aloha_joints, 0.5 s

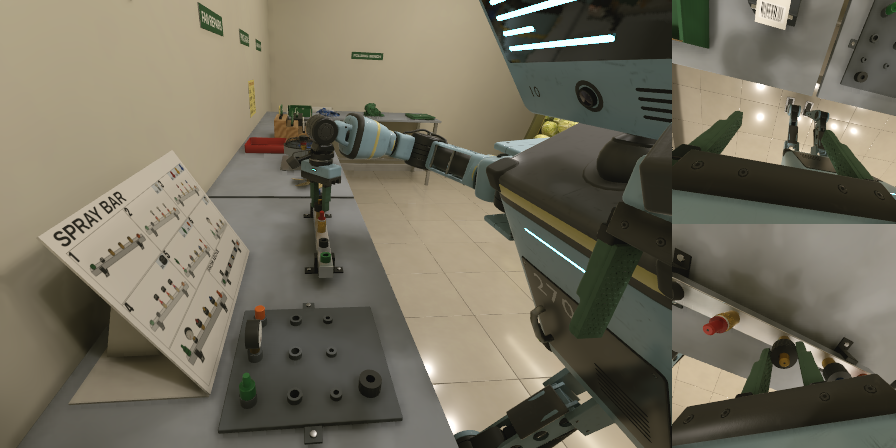R joints 114 78 -72 93 90 -102 -26, 465 -527 951, 0 0 -100, 65 -76 0, 33. L joints 153 56 -75 124 132 -112 79, 316 245 1147, 0 0 -100, 0 -100 0, 110. Torso joints 367. Base. Camera 521 351 1303, -11 -90 -42, -99 10 4
[2.678, 0.977, -1.309, 2.157, 2.311, -1.962, 1.380, 1.00, 1.987, 1.368, -1.264, 1.619, 1.562, -1.777, -0.455, 0.30, 0.367, 0.000, 0.000, 0.000]

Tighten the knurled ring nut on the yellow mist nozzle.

[2.676, 0.978, -1.310, 2.159, 2.309, -1.960, 1.379, 1.00, 1.978, 1.365, -1.256, 1.619, 1.558, -1.780, 0.623, 0.25, 0.368, 0.000, 0.000, 0.000]
